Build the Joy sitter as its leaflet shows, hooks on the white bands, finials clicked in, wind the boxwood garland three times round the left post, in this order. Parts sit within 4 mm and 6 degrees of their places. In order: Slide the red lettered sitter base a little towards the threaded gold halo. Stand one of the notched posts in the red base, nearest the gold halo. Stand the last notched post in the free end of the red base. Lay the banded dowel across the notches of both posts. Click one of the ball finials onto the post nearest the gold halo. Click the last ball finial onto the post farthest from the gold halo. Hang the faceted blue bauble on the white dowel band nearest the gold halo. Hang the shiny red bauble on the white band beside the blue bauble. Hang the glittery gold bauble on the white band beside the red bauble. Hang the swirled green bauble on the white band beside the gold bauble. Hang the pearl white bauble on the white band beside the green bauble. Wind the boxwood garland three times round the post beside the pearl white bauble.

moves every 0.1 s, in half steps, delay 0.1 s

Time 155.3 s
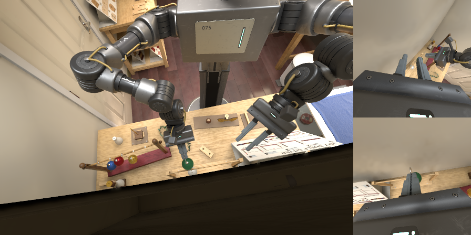C567 R480679273515574434402500478001e411606335 L532631274437558448436500577025e636589321

R386482515500496500500
R388484515500496500500
R384486513500496500500e414522596
R384488513500496500500e424520598
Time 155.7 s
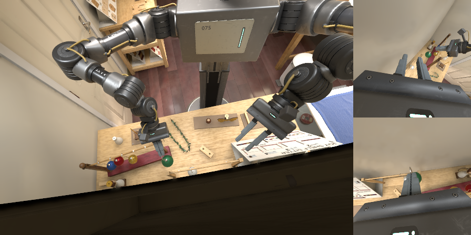C567 R457676276516574435403500475001e391610353 L532631274437558448436500577025e636589321

R384492515500496500500e434524596
R386498515500496500500e444528593
R384506515500496500500
R398526514500496500500
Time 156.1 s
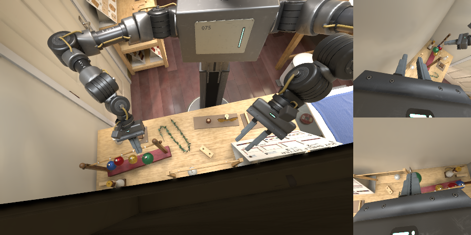C567 R433675279518574436404500472001e379616372 L531631274437558448436500577025e636589321

R418554510500496500500
R446584507
R474604503
R494604502
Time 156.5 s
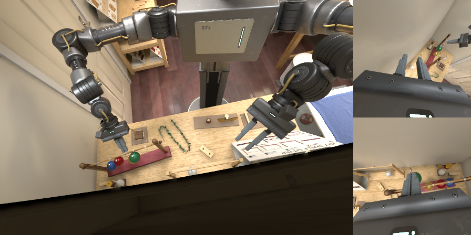C567 R419684281520574436405500470001e376622379 L531631274437558448436500577025e636589322

R502590502e502530490
R502560502e504514486
R500530502e502504492
Re500504498
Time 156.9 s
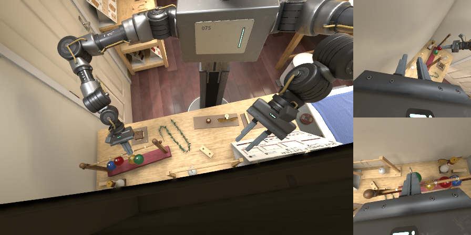C567 R418703281520575436404500470001e376629377 L531632274437558448436500577025e636589322

hold
hold
R498514512
R495530524
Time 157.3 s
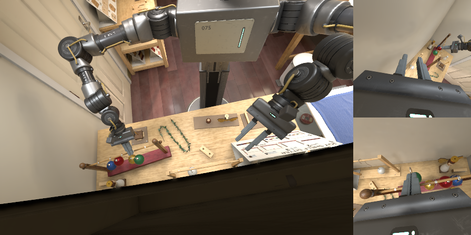C567 R418703281520574436404500470001e376629377 L531631274437558448436500577025e636589321

R491534534
R489526536
R491524532
R493526522
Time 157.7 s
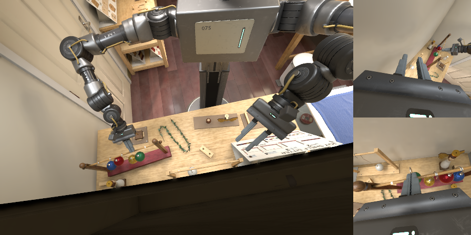C567 R416709287520574436404500470001e375632381 L531631274437558448436500577025e636589322

R496528512
R498528504
R500518502
hold
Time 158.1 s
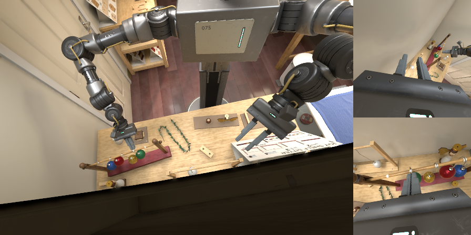C567 R415715290520574436404500470001e374634383 L532631274437558448436500577025e636589322

hold
hold
R502500500500500500521
hold
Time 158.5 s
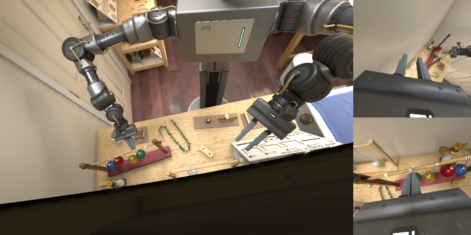C567 R415716290520574436404500470001e374634383 L531631274437558448436500577025e636589322

hold
hold
hold
hold
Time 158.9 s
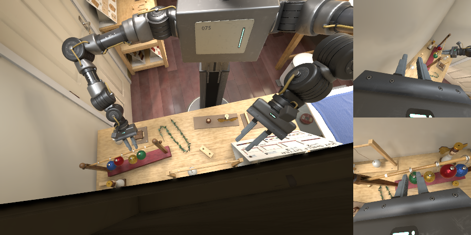C567 R415716290520574436404500470022e374634383 L531631274437558448436500577025e636589322

hold
hold
R498492506
R496482516
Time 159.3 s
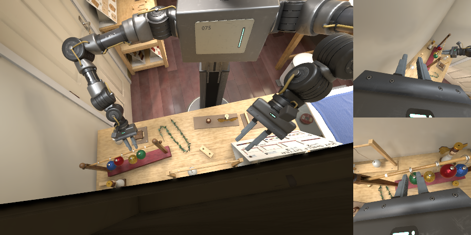C567 R415716290520574436404500470022e374634383 L531631274437558448436500577025e636589322

R493474522
R491472524
R496478518
R498490510
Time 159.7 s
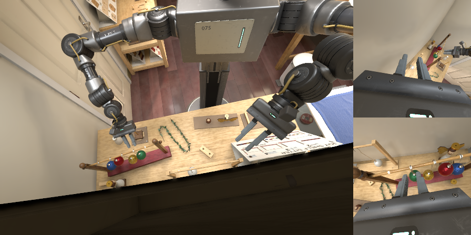C567 R414711294520574436404500470022e373633388 L531631274437558448436500577025e636589322

hold
hold
hold
R506468510500502502500
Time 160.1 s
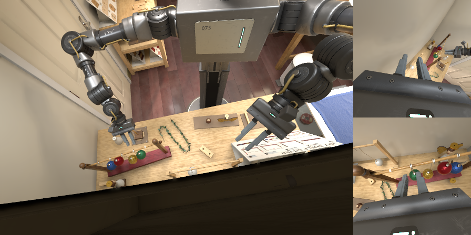C567 R414710295520574436404500470022e373633390 L531631274437558448436500577025e636589322

R518436518498504504500
R546420505496506504500
R574428486496506504500e511466446
R595446468498506504500
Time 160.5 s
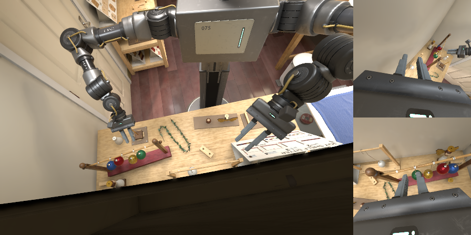C567 R418700297517574435404498473022e372631392 L531631274437558448436500577025e636589321

R603462458498506504500
R607482459498506502500
R611492465498506502500
R611504473
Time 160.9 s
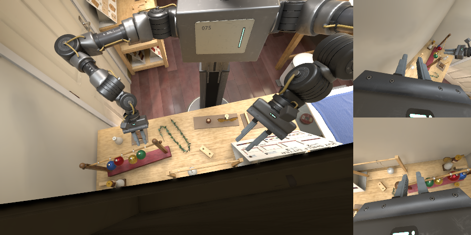C567 R438692289512573433403495477022e379623371 L532632274437558448436500577025e636589321

R611514475500504500500e589478372
R611528477500504498500e599484378
R607538479502504498500
R604552482502504498500
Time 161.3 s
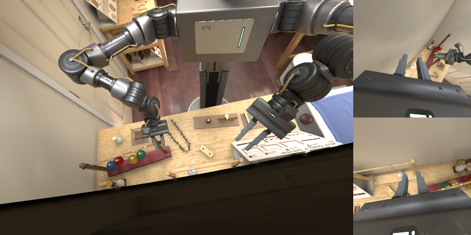C567 R460694284510573432402495480022e396619345 L531631274437558447436500577025e636589321

R594562482502504496500
R584574480502502496500
R573578474504502496500
R551572469
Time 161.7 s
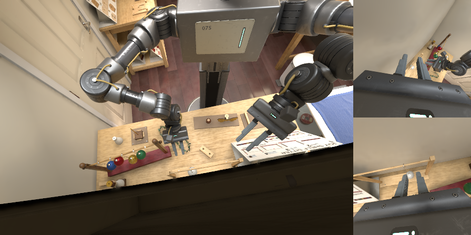C567 R480707280510574433402497482022e415626327 L532631274437558448436500577025e636589321

R531560467502500496500e526548489
R513536478
hold
R496500500
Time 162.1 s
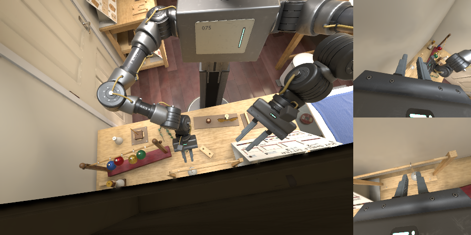C567 R488719274511575434401500483022e423636323 L532631274437558448436500577025e636589321

hold
hold
hold
R502516486
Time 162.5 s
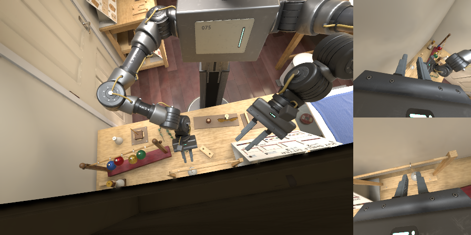C567 R487719274511574434402500483022e422636324 L531631274437558448436500577025e636589321

R507530472
R507538470
R505530474
R502518484
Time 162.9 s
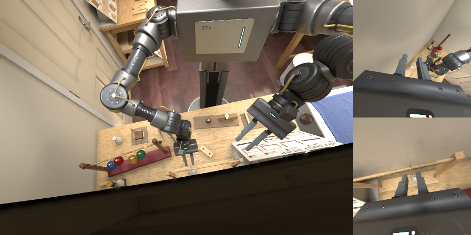C567 R488725269511575434401500483022e424641323 L532631274437558448436500577025e636589321

hold
hold
hold
hold
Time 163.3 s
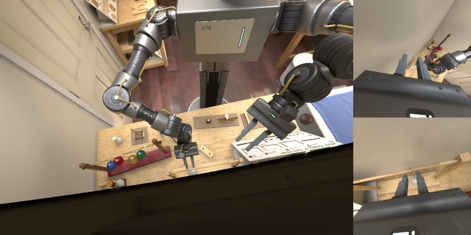C567 R488726267511575434402500483022e425641323 L532631274437558448436500577025e636589321

R500500500500500500478
hold
hold
hold
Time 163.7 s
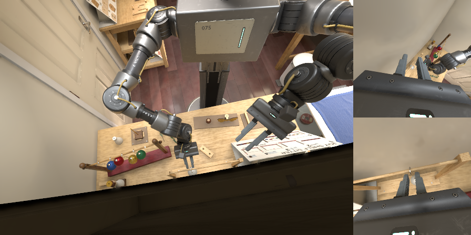C567 R488726267511575434402500483010e425641323 L531631274437558448436500577025e636589321

hold
hold
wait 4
R500496500
R500478498
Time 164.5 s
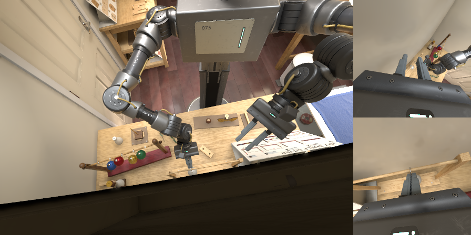C567 R488726267511575434402500483001e425641323 L532631274437558448436500577025e636589321

R502462494
R505456478
R507458462
R507438456e516452490
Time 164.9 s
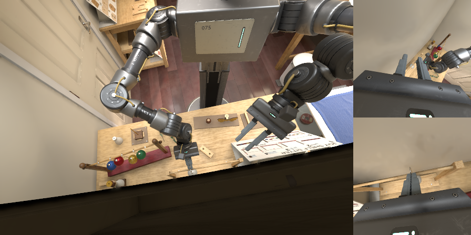C567 R489719265512574434402500483001e425637322 L531631274437558448436500577025e636589321

R507416464
R505396478
R502390492
R500388500
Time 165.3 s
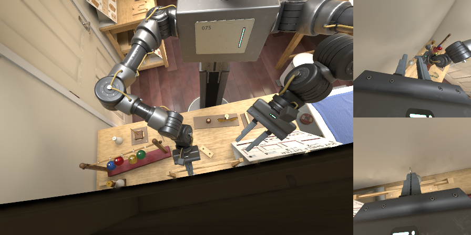C567 R490702258512575434402500482001e427626321 L532632274437558448436500577025e636589321

R498390502e502418512
R492392504500498500500
R480400512
R453422527500496500500
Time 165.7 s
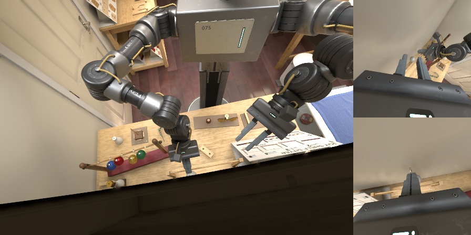C567 R489680259512574434402500482001e426611324 L532631274437558448436500577025e636589321

R425446540500494500500
R407470550500494500500
R403482552500494498500
R401488550500494500500e406506580
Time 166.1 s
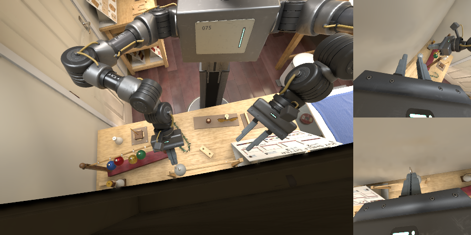C567 R474670267514574435402500478001e412604334 L532631274437558448436500577025e636589321

R403490546500494500500e412508586
R405492546502494500500
R403494546502494500500
R401496544500494500500
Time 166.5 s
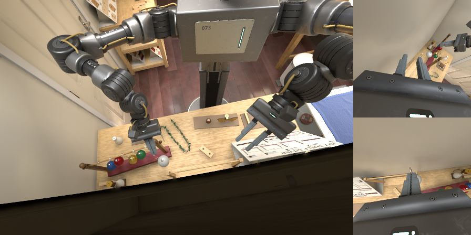C567 R454668277517575436403500474001e393607352 L532631274437558448436500577025e636589321

R401502542500494500500
R415524536500496500500
R437550525500496500500
R468582513
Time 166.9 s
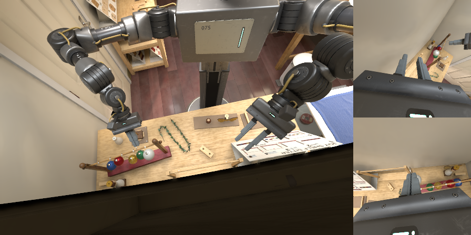C567 R436671285520574436404500471001e380614371 L531631274437558448436500577025e636589321

R490600504e492540508
R500610500
R500606500
R500592502
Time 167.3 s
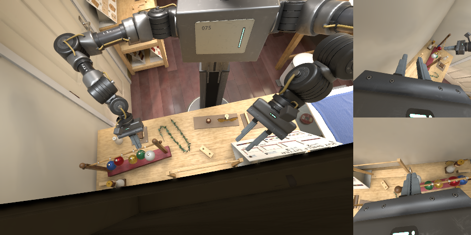C567 R433691286520575437405500470001e377623374 L532631274437558448436500577025e636589322

R500572502
R500540502
hold
hold
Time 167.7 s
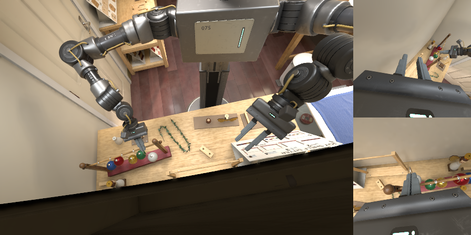C567 R433703286520574436405500470001e377630373 L531631274437558448436500577025e636589322

R502500500
hold
R498508506
R494524518
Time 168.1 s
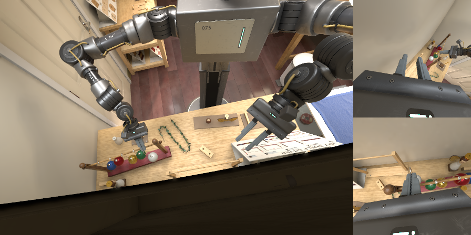C567 R433703286520574436405500470001e377630373 L532631274437558448436500577025e636589321

R491534530500502500500
R491530536
R491524534
R493524526
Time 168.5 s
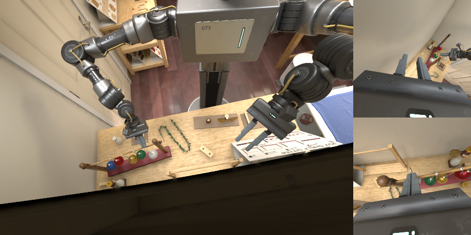C567 R431709292520575436404500471001e376633377 L531631274437558448436500577025e636589322

R496526516
R498528508
R498526504
hold
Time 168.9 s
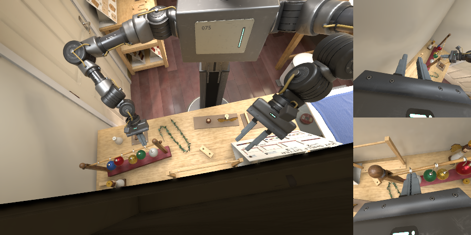C567 R431715295520575436404500471001e375636379 L531631274437558448436500577025e636589322

hold
hold
R502498500500500500521
hold
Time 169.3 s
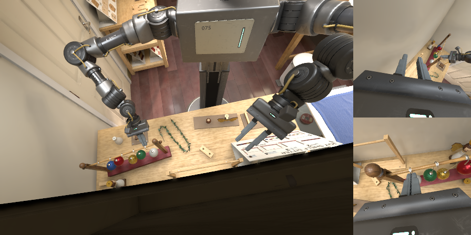C567 R430716295520575436404500471001e375636379 L531631274437558448436500577025e636589322

R500500500
hold
hold
hold
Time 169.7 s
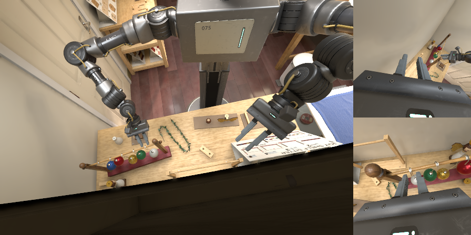C567 R430716295520575436404500471022e375636379 L531631274437558448436500577025e636589322

hold
hold
R500498502
R498488510
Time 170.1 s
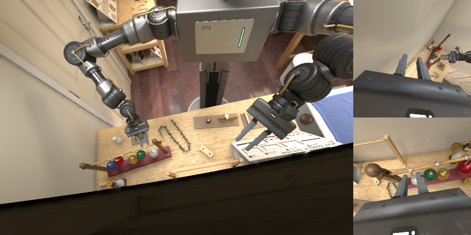C567 R430716295520575436404500471022e375636379 L531631274437558448436500577025e636589322

R496476520
R493472524
R493474522
R498484514
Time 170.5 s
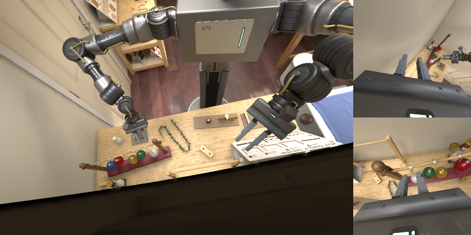C567 R429711299520575436404500471022e374635384 L531631274437558448436500577025e636589321

hold
hold
hold
R500500500
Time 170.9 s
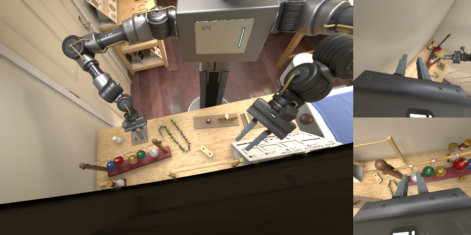C567 R429710300520575436404500471022e373634386 L531631274437558448436500577025e636589322

B500500496
B500500486
B500500470
R496500502 L496500500 B500500454
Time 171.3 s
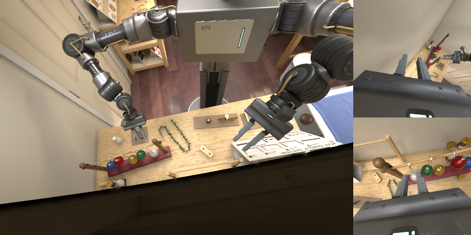C567 R426710302518575436404500473022e373634388 L528631274436558449438500578025e635589320

L492500502 B500500442
R494502504 B500500434
L496498504 B500500429
B500500429
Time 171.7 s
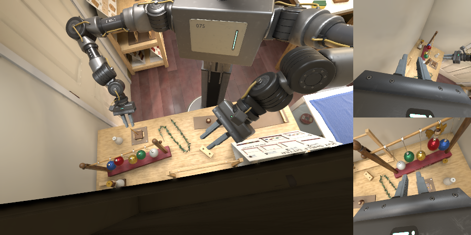C567 R404710327505575434400500493022e370634423 L497631278427558463455500589025e610589300

L502498500 B500500432
B500500439
B500500449
B500500463
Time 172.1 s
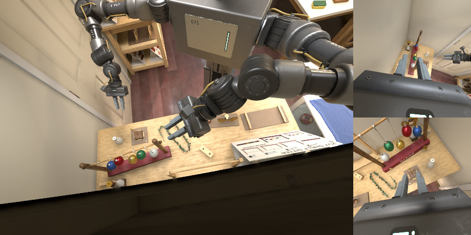C567 R390710350493575434401500510022e372634447 L474631286422558476471500596025e592589290

L504500498 B500500479
R504498496
L508500496
R504498494
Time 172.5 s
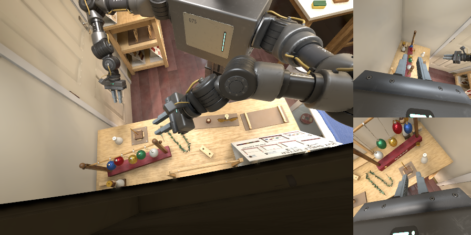C567 R387710358490574434401500516022e375634459 L467631289421558480476500597025e582589286

hold
hold
hold
hold
